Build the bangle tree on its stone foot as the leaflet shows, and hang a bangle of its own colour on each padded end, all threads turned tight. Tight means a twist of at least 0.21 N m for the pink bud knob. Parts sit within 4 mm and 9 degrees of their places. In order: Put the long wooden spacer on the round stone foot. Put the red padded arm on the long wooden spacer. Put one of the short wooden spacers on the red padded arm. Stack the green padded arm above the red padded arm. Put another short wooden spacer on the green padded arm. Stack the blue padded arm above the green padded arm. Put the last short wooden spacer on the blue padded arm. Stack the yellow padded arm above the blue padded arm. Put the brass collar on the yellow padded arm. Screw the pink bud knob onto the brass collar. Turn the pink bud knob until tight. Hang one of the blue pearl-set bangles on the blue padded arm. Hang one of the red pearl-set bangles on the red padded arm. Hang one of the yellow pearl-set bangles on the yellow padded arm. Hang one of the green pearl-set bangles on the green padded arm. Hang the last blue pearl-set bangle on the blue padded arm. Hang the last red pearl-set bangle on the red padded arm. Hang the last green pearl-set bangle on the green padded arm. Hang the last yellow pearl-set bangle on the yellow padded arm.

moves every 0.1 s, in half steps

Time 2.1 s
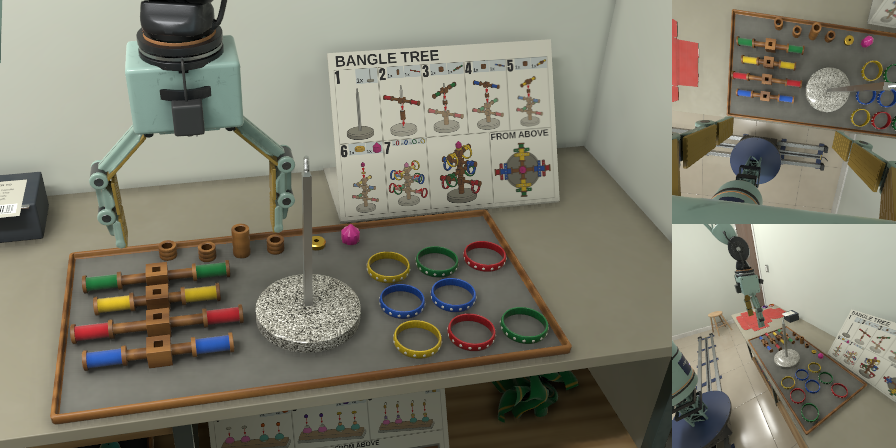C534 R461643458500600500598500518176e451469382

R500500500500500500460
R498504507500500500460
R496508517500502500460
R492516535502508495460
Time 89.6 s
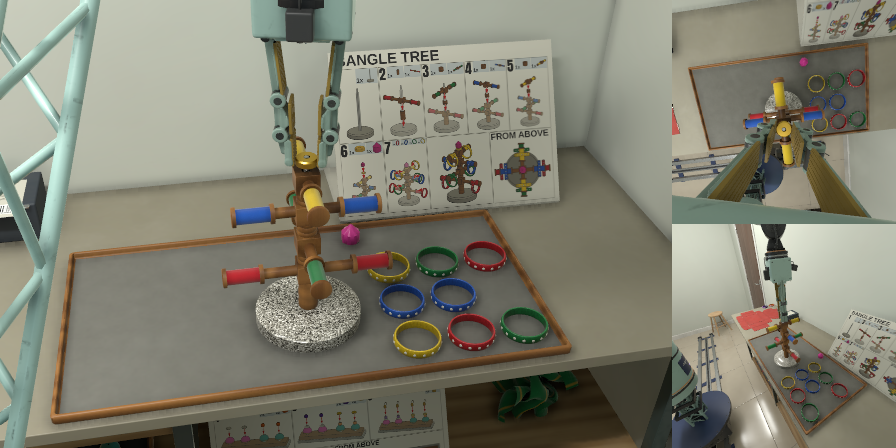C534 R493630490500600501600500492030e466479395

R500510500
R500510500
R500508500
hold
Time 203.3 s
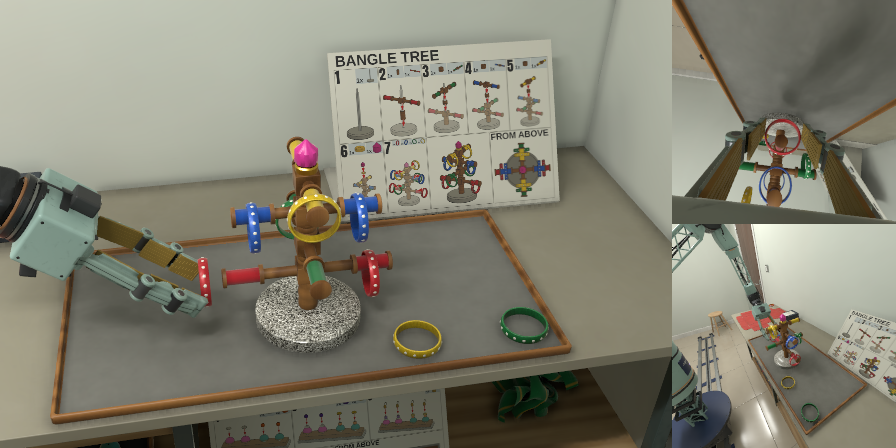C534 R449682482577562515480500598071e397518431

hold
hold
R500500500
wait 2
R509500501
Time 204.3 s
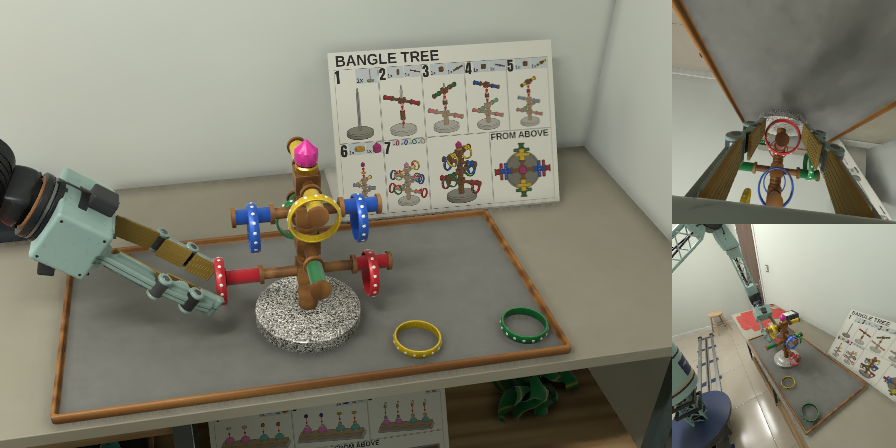C534 R455682483577562515481500598071e403518433

R541512506501500497500
R527514505
R514514503
R504508500
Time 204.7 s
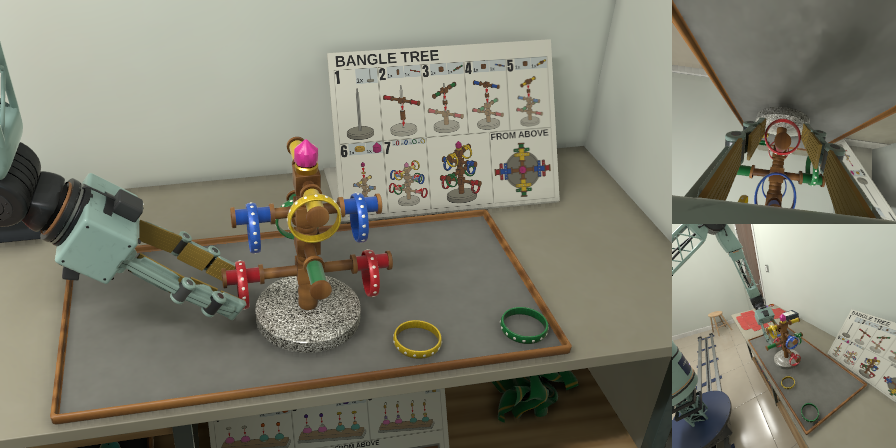C534 R463685484577561515481500598071e407521436

R502504499500500500515
hold
hold
hold
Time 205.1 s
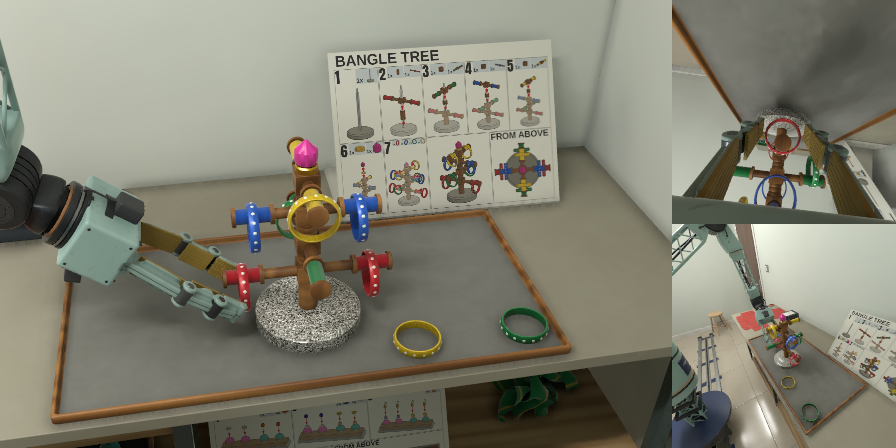C534 R463686484578561515481500598086e407522437

hold
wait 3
R491492499
R480482497
R466464494
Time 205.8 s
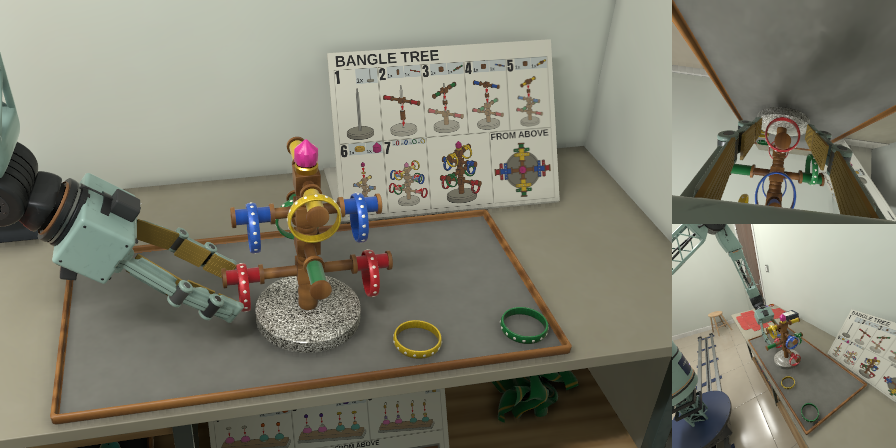C534 R461684484577561515481500598087e405520435

R461446493500500500496
R471420496501502504500
R489400500503504507500
R510390503504508511500
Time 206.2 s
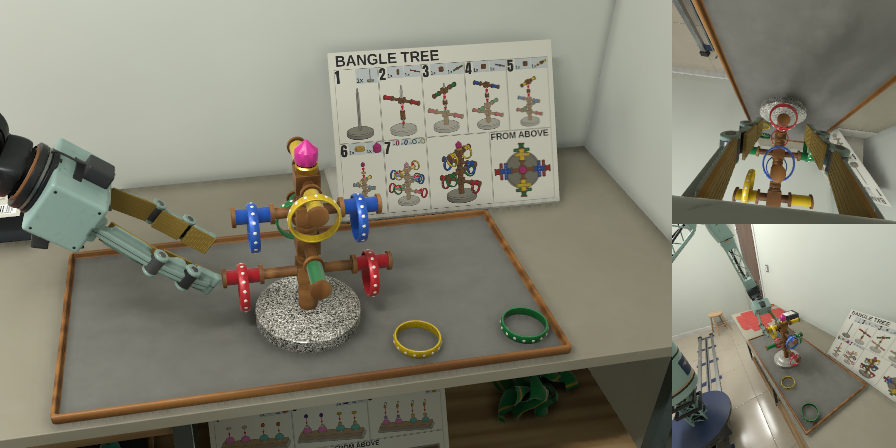C534 R455668483576563516482498598083e405507424

R523390504506512515500
R537394507508514516500
R546396508507516514500
R557402509505518513500
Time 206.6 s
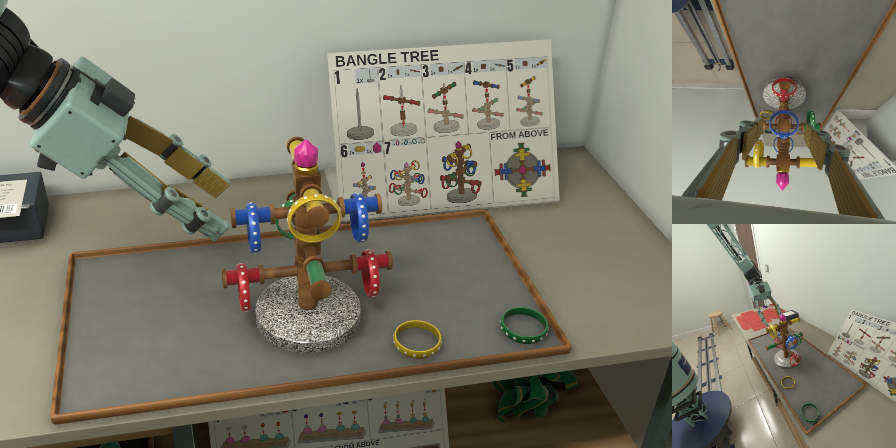C534 R462645484569571513491491599083e418488408

R566408511505518513500
R577418512504518511500
R585426511501518508500
R594440512500520506500
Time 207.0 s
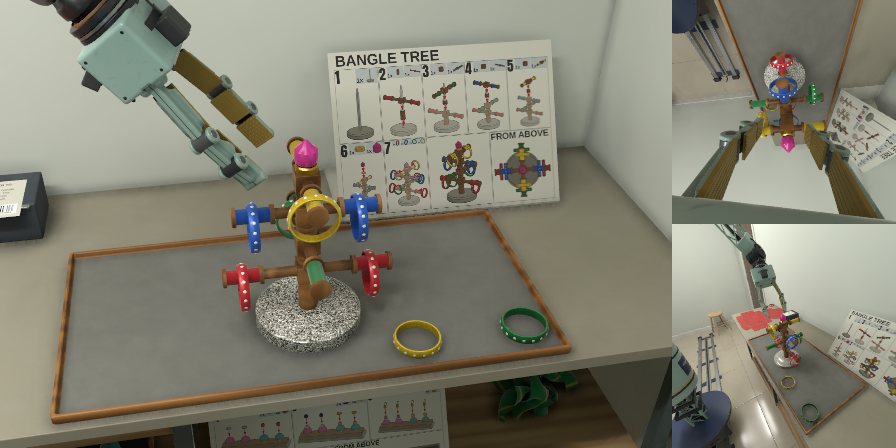C534 R477627487563577505505489599083e432479398

R602452511500520504500
R609470511499520503500
R611484512497522499500
R612502509495522498500
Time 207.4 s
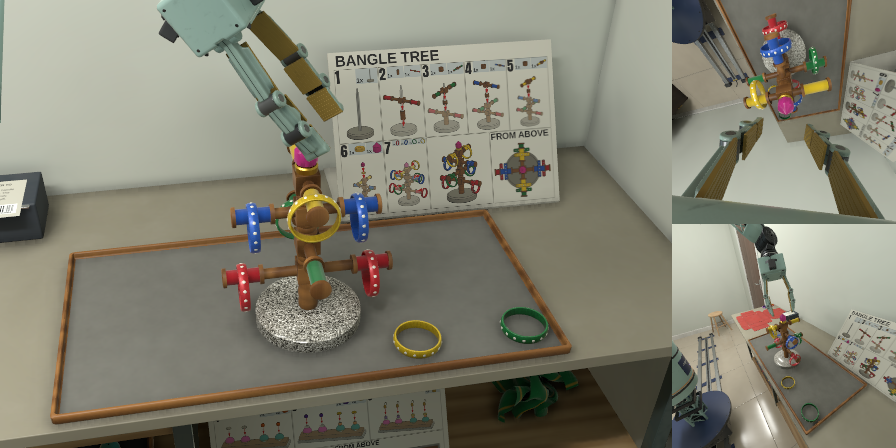C534 R500620489559581494521491597083e445480400

R612518509494520496500
R611534505493520494500
R607546505492520490500
R599558503491520488500
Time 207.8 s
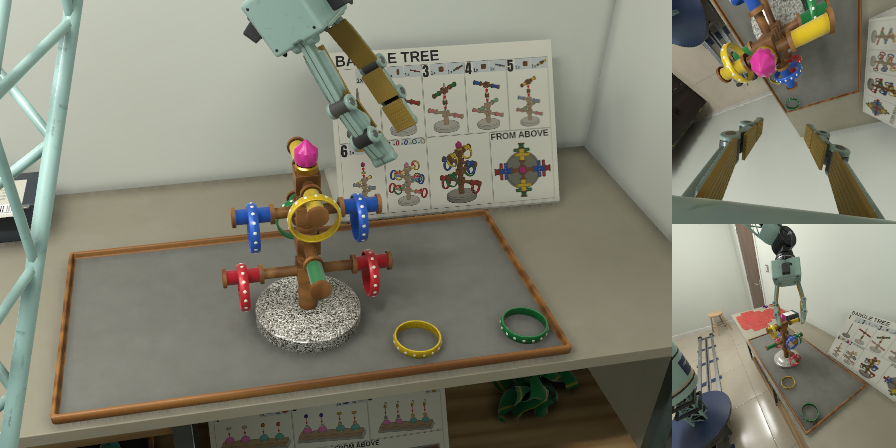C534 R523625490558579480537496593083e458490412

R593568504491520486500
R590576500490518485500
R583582499490516485500
R576588497490514485500
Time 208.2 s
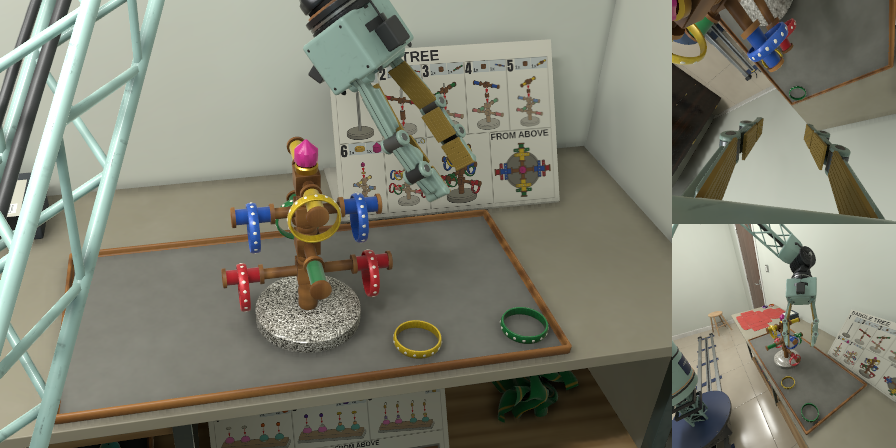C534 R542640491559573466550500586083e470508427

R571592497493510486500
R567598496496506489500
R562598494496504491500
R558602495
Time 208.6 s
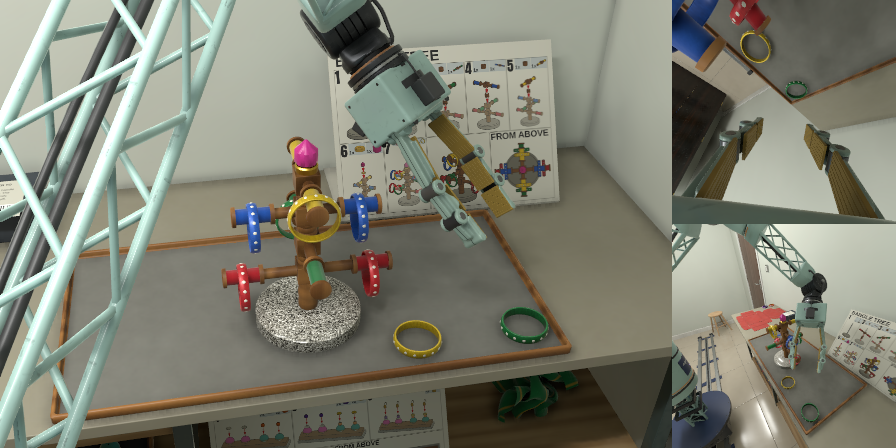C534 R556659490560568457557501582083e480526439

R554604497
R547594493
R537582495
R523558498
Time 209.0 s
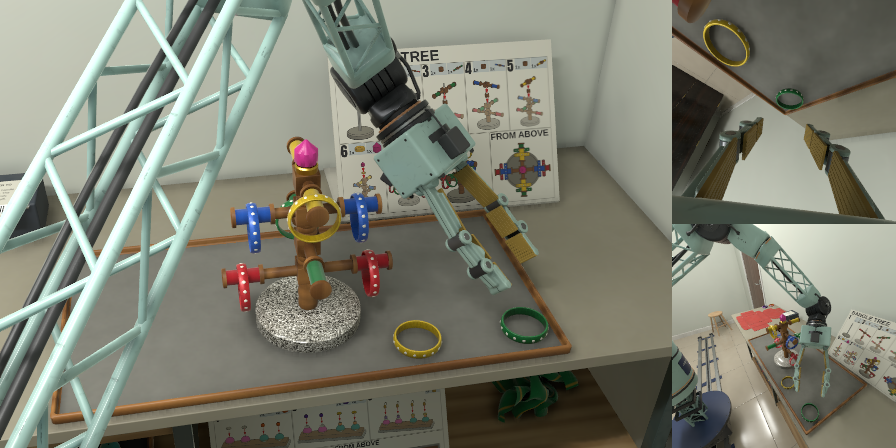C534 R567679489561567457557501582083e488541444

R513534500
R504516499
R502508499
R500504500
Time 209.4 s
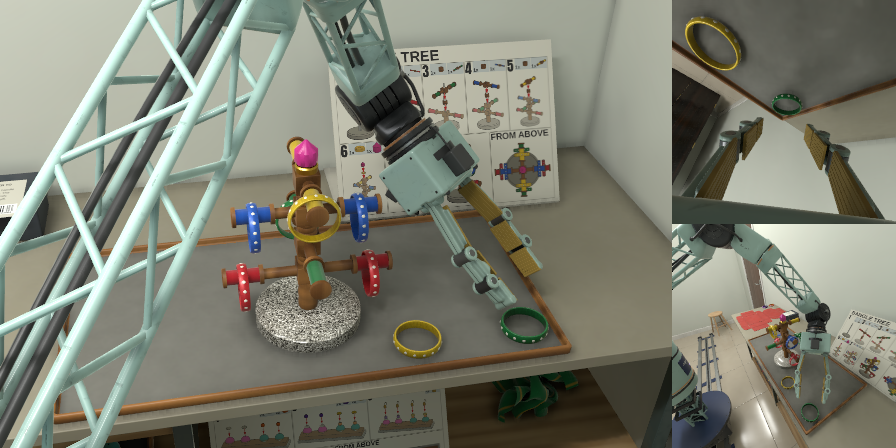C534 R568683488561566458556501583083e489543445

hold
hold
hold
hold
R504508499
